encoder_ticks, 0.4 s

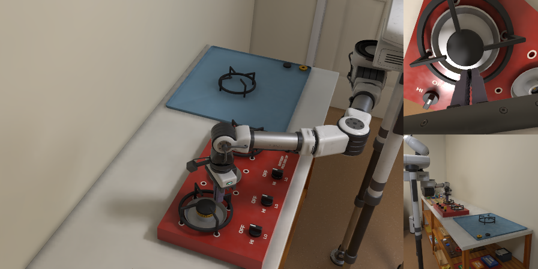R joints -94 91 87 70 90 93 -22, 568 537 123, 0 0 -100, 71 -71 0, 6. Torso joints 636. Base. Camera 280 1518 1164, 26 -74 -62, -93 -36 4
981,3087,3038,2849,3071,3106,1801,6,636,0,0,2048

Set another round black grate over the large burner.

978,3080,3042,2855,3077,3097,1799,0,636,0,0,2048
